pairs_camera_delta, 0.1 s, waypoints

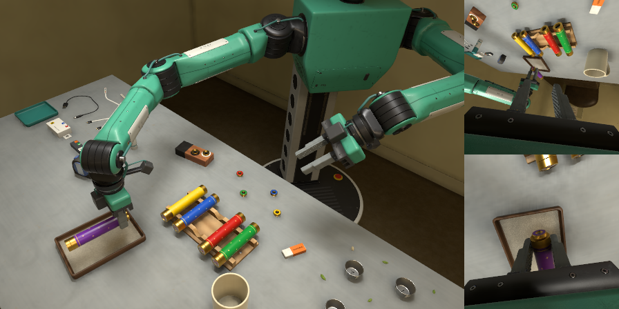R -285 164 907, -2 76 65, 61 53 -59, 29. L 165 16 813, -79 49 37, 16 75 -64, 36. Camera 793, 1 -76 -65

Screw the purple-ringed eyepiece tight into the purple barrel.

R: position x=+1 y=+3 z=+2 rotation rx=-0.2 ry=-0.1 rz=+0.1 grip=-29 | L: position x=+0 y=+0 z=+1 rotation rx=-0.2 ry=+0.1 rz=+0.1
